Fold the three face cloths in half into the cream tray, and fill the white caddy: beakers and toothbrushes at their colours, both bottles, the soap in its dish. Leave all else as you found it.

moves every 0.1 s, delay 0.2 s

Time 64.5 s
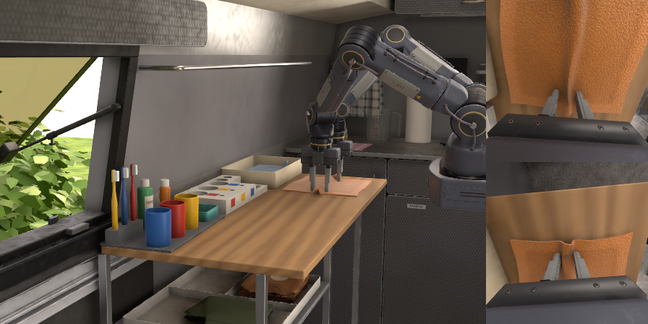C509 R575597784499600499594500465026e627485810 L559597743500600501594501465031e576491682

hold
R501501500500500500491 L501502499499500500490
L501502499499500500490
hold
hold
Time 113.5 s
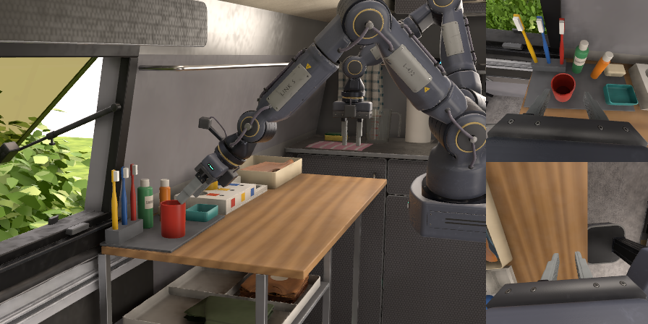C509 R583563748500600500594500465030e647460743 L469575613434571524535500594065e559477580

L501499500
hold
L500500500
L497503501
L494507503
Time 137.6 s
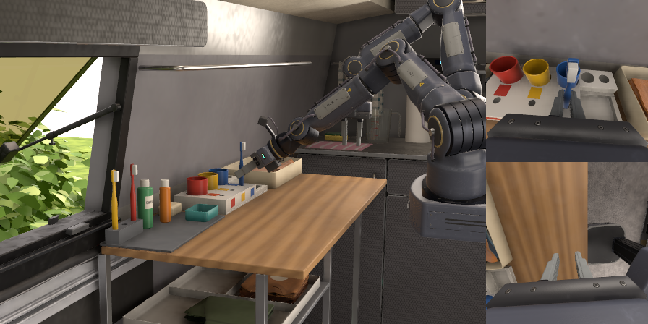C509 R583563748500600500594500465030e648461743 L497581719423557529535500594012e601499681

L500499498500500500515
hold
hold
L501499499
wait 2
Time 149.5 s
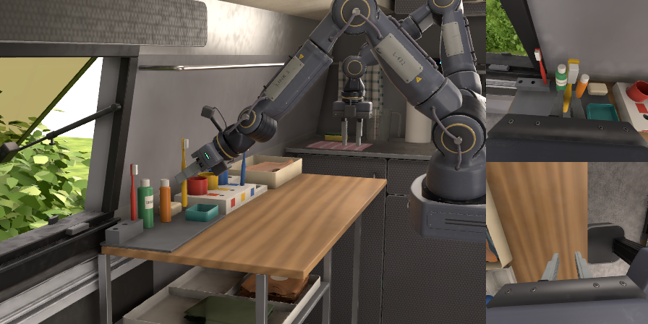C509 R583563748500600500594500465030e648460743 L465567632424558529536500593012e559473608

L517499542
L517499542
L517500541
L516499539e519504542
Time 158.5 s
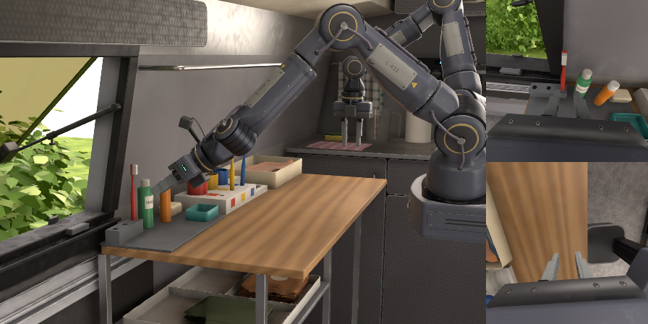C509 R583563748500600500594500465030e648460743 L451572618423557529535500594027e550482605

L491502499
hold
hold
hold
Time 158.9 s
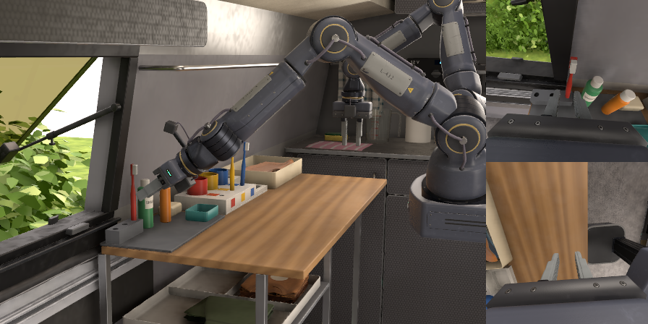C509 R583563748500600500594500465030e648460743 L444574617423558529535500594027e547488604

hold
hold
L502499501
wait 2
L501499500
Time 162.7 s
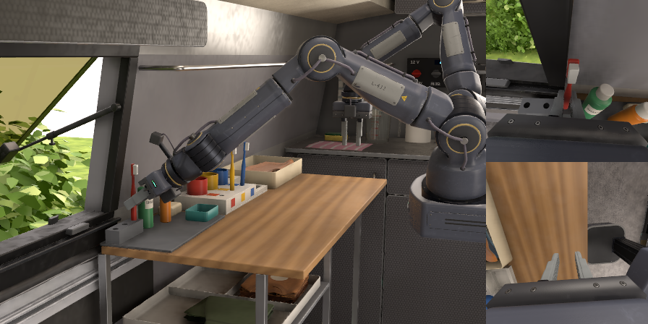C509 R583563748500600500594500465030e648460743 L435581621423557529536500593012e541497606

L502490499
L502489500
L501488500
L501487500
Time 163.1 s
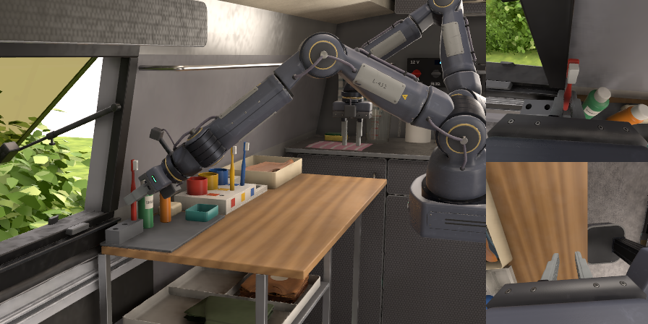C509 R583563748500600500594500465030e648460743 L435578621423557529536500593012e542496606

L501486499
L502486499
L503488500
L506490498
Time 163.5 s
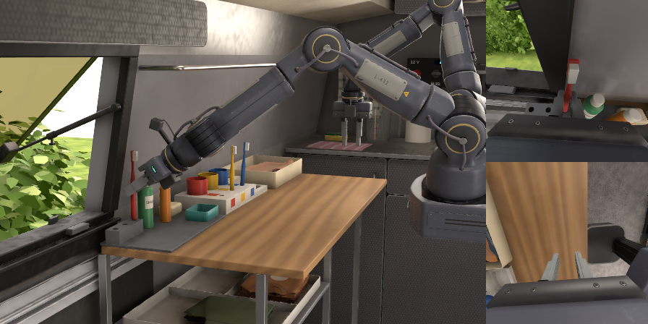C509 R583563748500600500594500465030e648460743 L435572621423557529536500593012e544493607

L513493495
L520495493
L526496491
L528497492
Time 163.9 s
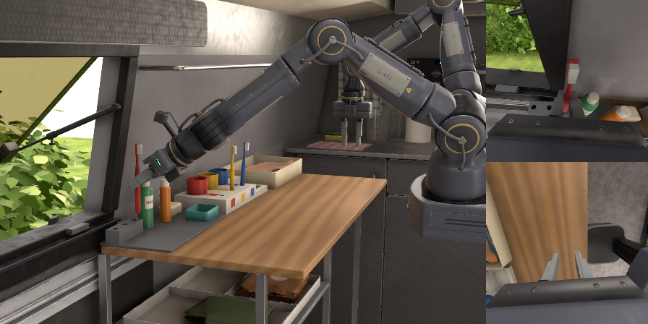C509 R583563748500600500594500465030e648460743 L439569620423557529535500593012e546488606

L527498496
L525498502
L524498509
L525497515
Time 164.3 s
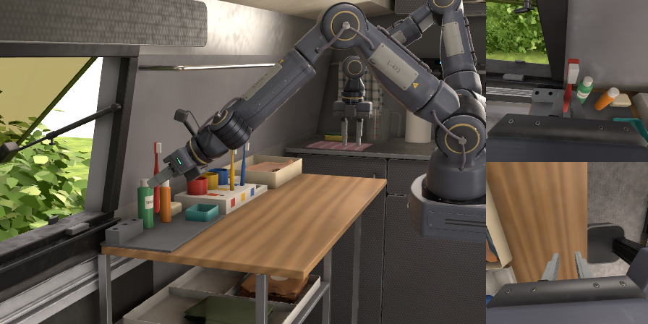C509 R583563748500600500594500465030e648460743 L450568618423557529535500594012e552481602

L522498519
L519499521e508492522
L516499524e508494524
L514499527e507496524
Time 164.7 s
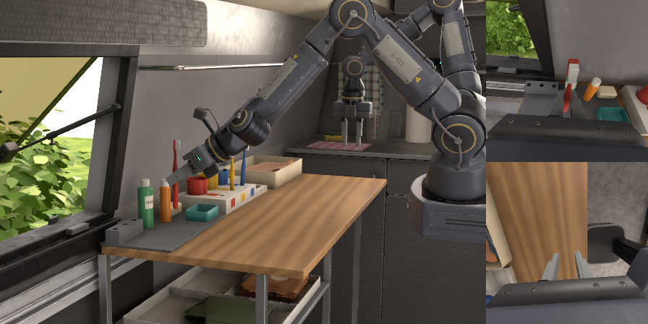C509 R583563748500600500594500465030e648460743 L460567624423557529535500593012e557475606

L514499530e508496527
L515499533e509497531
L515499536
L516499537
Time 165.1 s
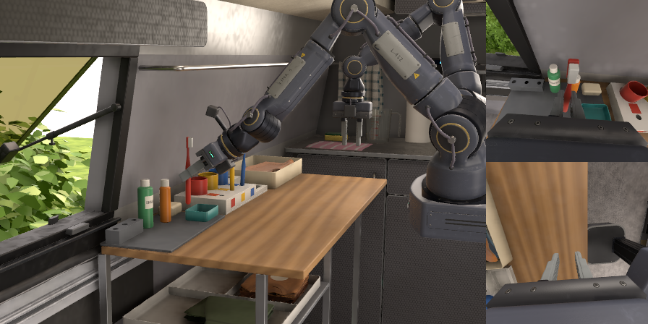C509 R583563748500600500594500465030e648460743 L466567637423557529536500593012e560473618

L515500536
L515500536
L514499534
L514499532
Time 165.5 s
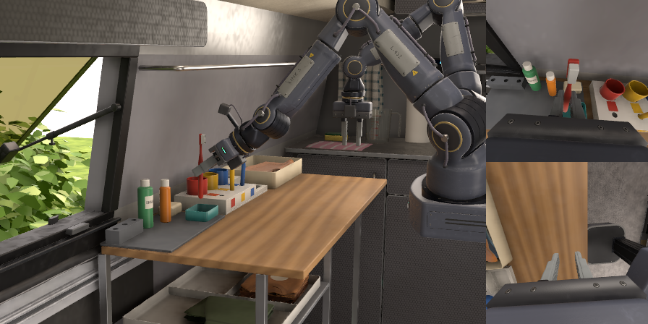C509 R583563748500600500594500465030e648460743 L473567653423557529536500593012e566472632

L512500529
L511501528
L510502527e515508526
L510502528e515509526
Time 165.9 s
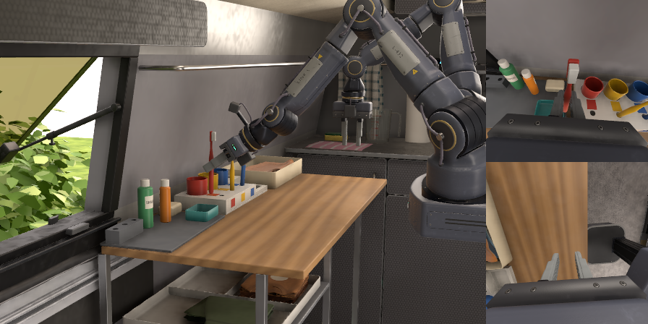C509 R583563748500600500594500465030e648460743 L478567667423557529536500593012e572473644

L509503526e513509523
L508503523
L506503519
L505502514
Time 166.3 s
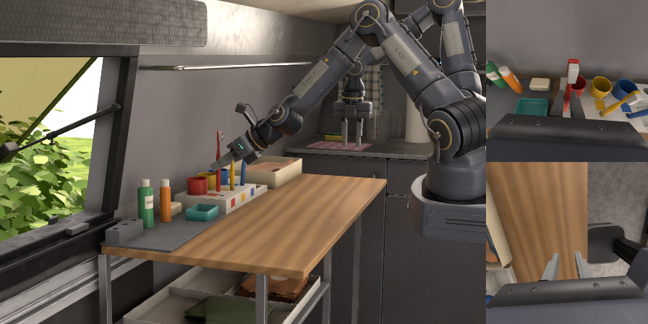C509 R583563748500600500594500465030e648460743 L482568678423557529536500593012e579476655

L504501507
L502499502
hold
L500499499
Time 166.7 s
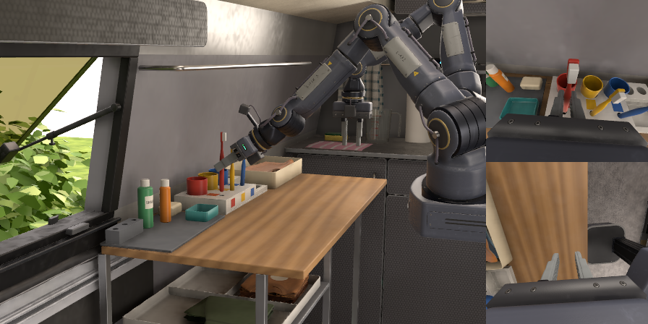C509 R583563748500600500594500465030e648460743 L484570685423557529535500594012e582479660

hold
hold
hold
L500499498
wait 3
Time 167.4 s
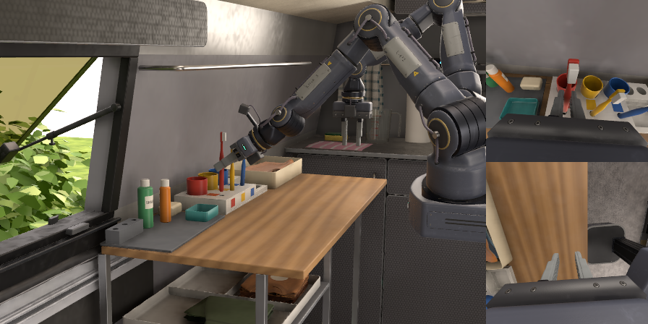C509 R583563748500600500594500465030e648460743 L483570685423557529536500593012e582479660

L501501498
L501503497500499500500
L500505497
L501506498
L501507499
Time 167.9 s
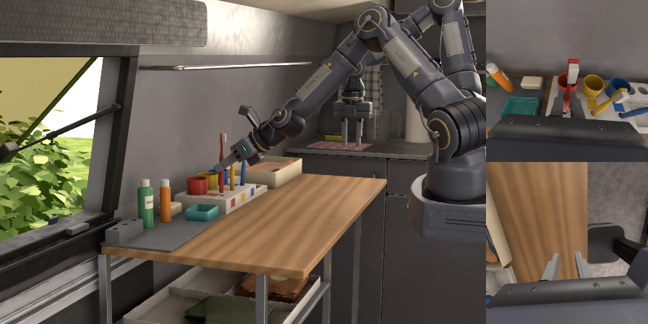C509 R583563748500600500594500465030e648460743 L483571684423557528535500594012e582480660

L501507499
L500507499
L501509499
L501509499
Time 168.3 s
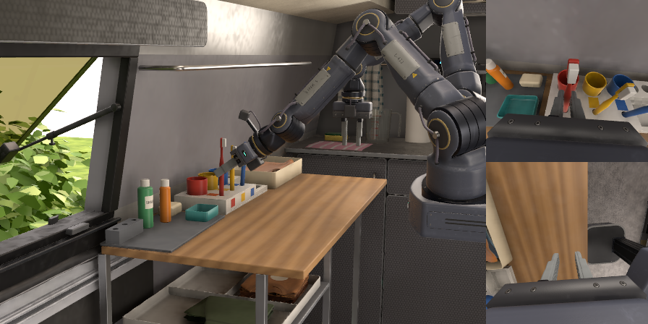C509 R583563748500600500594500465030e648460743 L484574684423557528535500594012e581482662

L501507498
L500506498
L500506499
L500505499
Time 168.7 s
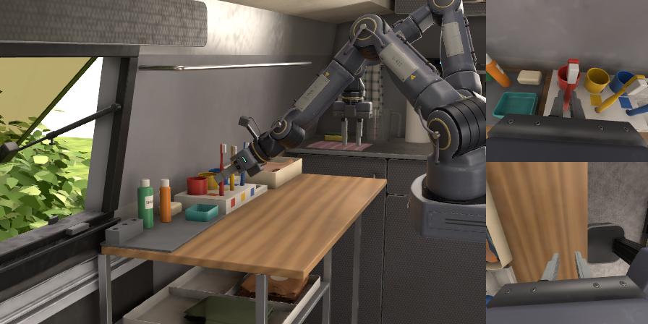C509 R583563748500600500594500465030e648460743 L484578684423557528535500594012e580485664

L501504499
L501503499500500499500
L501502499
hold
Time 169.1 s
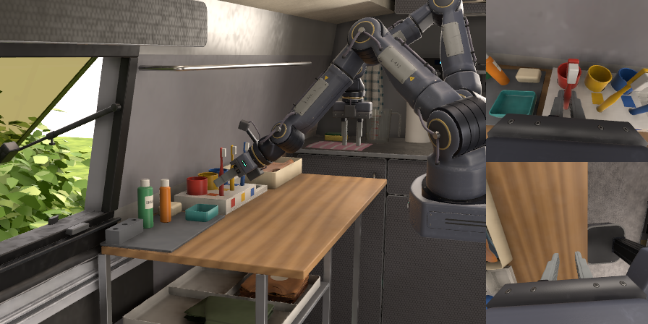C509 R583563748500600500594500465030e648460743 L483580684423557528535500594012e579487665

hold
hold
L501500498500500500515
hold
L500499499
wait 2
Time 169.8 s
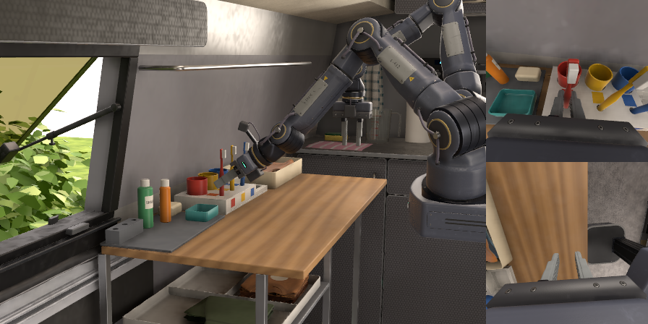C509 R583563748500600500594500465030e648460743 L484581684424558528535500594012e579487664

hold
hold
hold
hold
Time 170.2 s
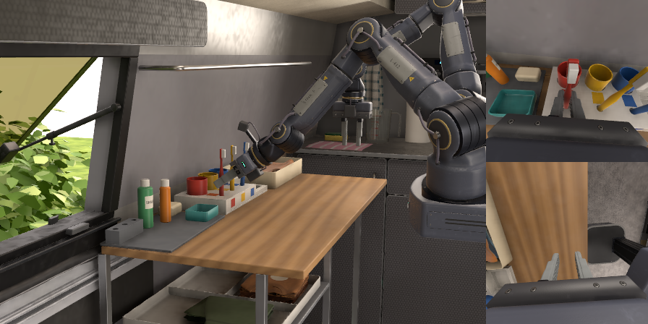C509 R583563748500600500594500465030e648460743 L483581684424558528535500594018e579487664

hold
hold
hold
hold
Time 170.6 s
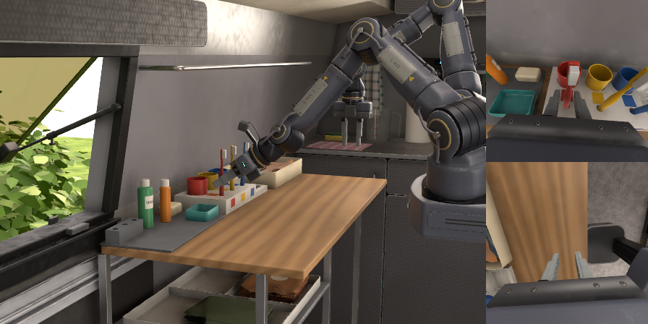C509 R583563748500600500594500465030e648460743 L483581684424558528535500594027e579487664

hold
L505496497
L509493496501500501500
L511491495
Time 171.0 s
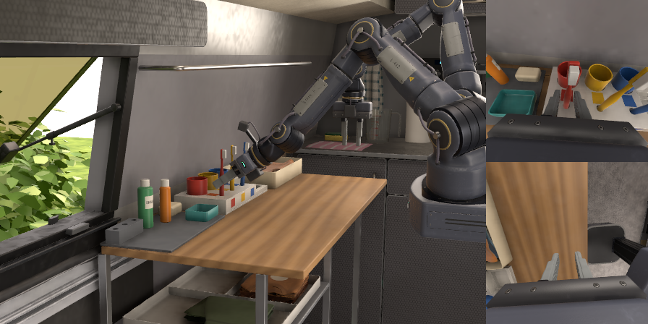C509 R583563748500600500594500465030e648460743 L484581684424558528535500594027e579487664

L513489495
L515487493
L517488492
L515489491
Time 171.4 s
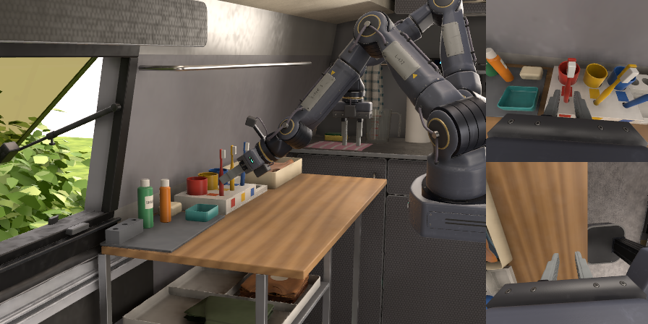C509 R583563748500600500594500465030e648460743 L489577682423557529535499594027e583483664

L512490491500501500504
L503493486
L494496479499500499507e490494487
L487498470
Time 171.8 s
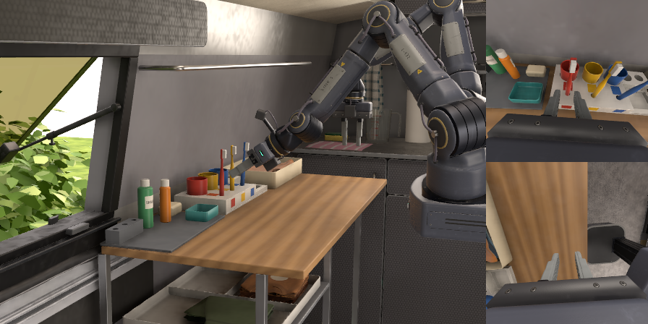C509 R583563748500600500594500465030e648461743 L494572679423557530536500593027e587477661

L482499461500500498503
L480499459500500498500
L479499460
L479499466499500499500
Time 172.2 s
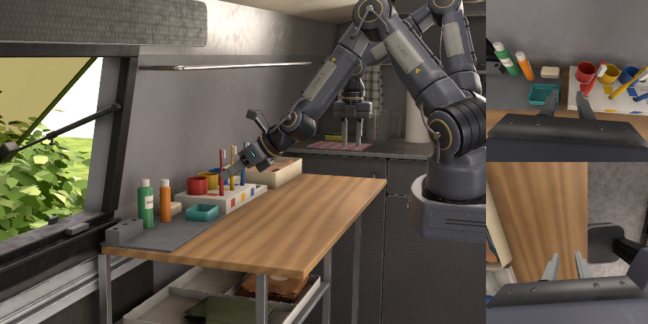C509 R583563748500600500594500465030e648461743 L488572665425559529535500594037e579474652

L475499470499500498504
L471500473499500497500
L469501475e475506466
L471501481500500498500e479508470
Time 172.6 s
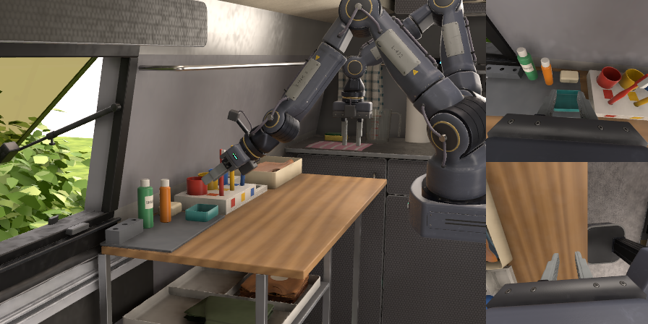C509 R583563748500600500594500465030e648461743 L477572651426561528536500593041e568472636

L475501488500500498500
L480501493
L485503497
L489505500
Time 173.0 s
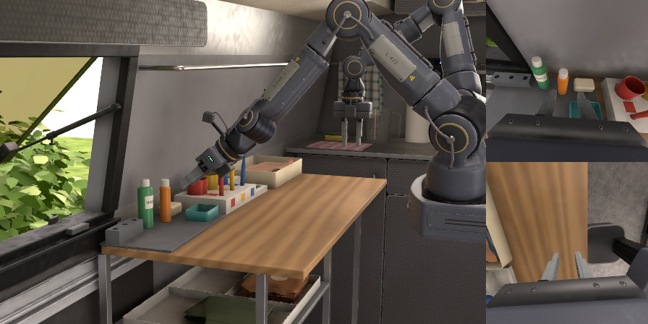C509 R583563748500600500594500465030e648461743 L465573643428564527535500594041e559475622

L491505500
L496503499
hold
L501499500
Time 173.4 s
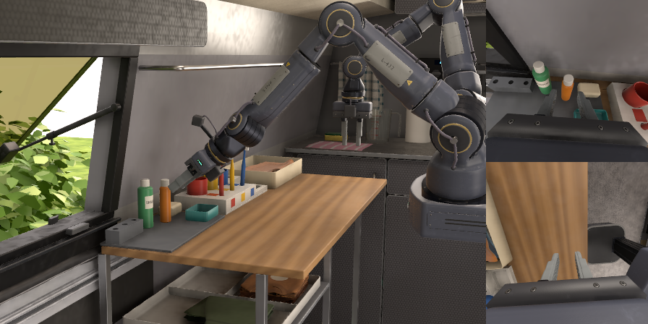C509 R583563748500600500594500465030e648461743 L460575643428564527535500594041e554479618

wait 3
L501499500
hold
L502499500
hold
L501499500
